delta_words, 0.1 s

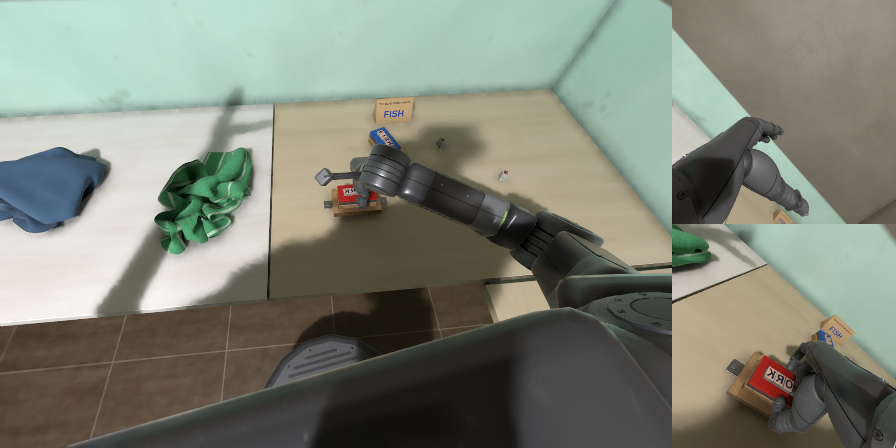R 58 543 417, 0 100 0, -10 0 99, 27, tips 16 18 107, 16 75 108, 6 45 64, -10 42 57, -21 42 51. L -357 104 246, 79 -8 61, 62 11 -78, 96, tips 15 12 123, 21 -106 124, 4 -106 125, -13 -107 122, -28 -104 102. Base. Head -14 57. Camera 1385, 1 86 52, 100 -1 0

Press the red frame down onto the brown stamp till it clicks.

R right 1 down 5 close 15t500505498i500496499m500500500r499500500l500500500 L right 0 B500500500 E499500
